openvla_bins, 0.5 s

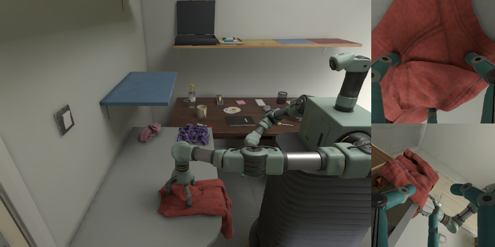R 304 243 1117, -39 59 -71, -6 -78 -62, 67, tips 0 -41 147, 36 20 147, -36 21 147. L -12 318 974, 2 88 48, -99 -5 13, 122, tips 0 67 148, 59 -36 147, -60 -38 147. Base. Camera 1543, -2 -88 -48

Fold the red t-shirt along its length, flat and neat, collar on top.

128 128 128 128 128 128 120 128 128 128 128 128 128 128 128 128 128 128 128 128 128 128 217 128 129 127 129 127 128 128 128 127 132 128 128
